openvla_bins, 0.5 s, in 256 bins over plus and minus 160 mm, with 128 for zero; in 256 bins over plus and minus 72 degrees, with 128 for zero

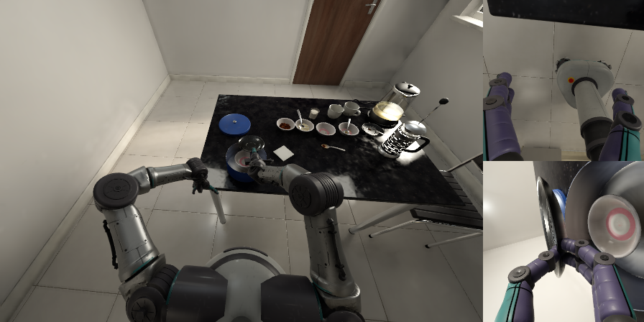R 49 -37 701, -7 -45 89, 4 89 45, 0, tips 0 -6 96, 8 3 96, -8 3 96. L -153 131 687, 0 60 80, 100 6 -4, 83, tips 0 50 96, 8 -49 97, -8 -49 97. Camera 694, 0 -60 -80

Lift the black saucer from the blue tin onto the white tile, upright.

204 107 147 127 142 147 0 128 128 128 128 128 128 128 128 128 128 128 128 128 128 128 255 128 128 128 128 128 128 128 128 128
